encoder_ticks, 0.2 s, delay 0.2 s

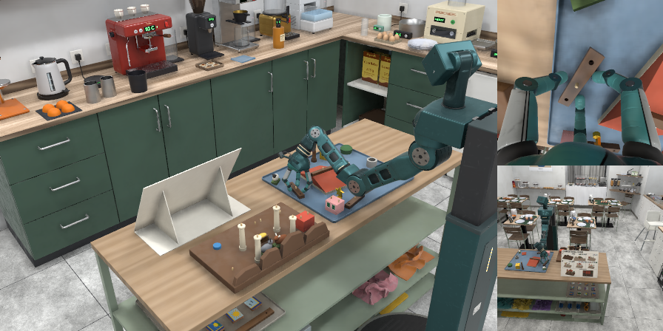R joints 0 42 84 42 -104 128, 596 86 26, 3 6 -100, -32 -95 -7, 45, tips 0 -31 152, 27 15 152, -27 15 152. Torso joints 542. Base. Camera -636 1324 1111, 68 -54 -49, -64 -77 -4
2043,2527,3000,2531,869,3500,45,0,-31,152,27,15,152,-27,15,152,542,0,0,2048

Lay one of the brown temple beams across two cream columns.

2042,2521,2994,2529,878,3492,41,0,-28,152,24,14,152,-24,14,152,542,0,0,2048
